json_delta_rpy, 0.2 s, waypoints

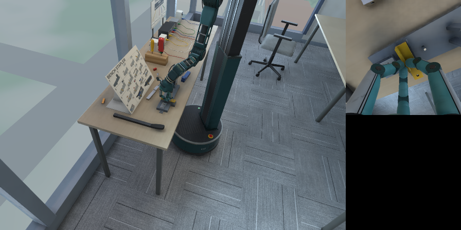R 387 247 55, -3 -2 -100, -100 -3 3, 2, tips 0 -7 152, 12 7 152, -7 4 151. Base. Camera 635 1296 1024, -19 -66 -72, -98 21 7

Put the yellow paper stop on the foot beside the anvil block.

{"arm": {"position": {"x": 0.1, "y": 0.2, "z": -0.3}, "rotation": {"roll": -0.3, "pitch": -0.1, "yaw": 0.0}, "grip": 0.00, "thumb": {"thumb_x": 0.0, "thumb_y": 6.8, "thumb_z": -3.7}, "index": {"index_x": -8.4, "index_y": -5.2, "index_z": -4.8}, "middle": {"middle_x": 7.7, "middle_y": -4.6, "middle_z": -4.7}}}
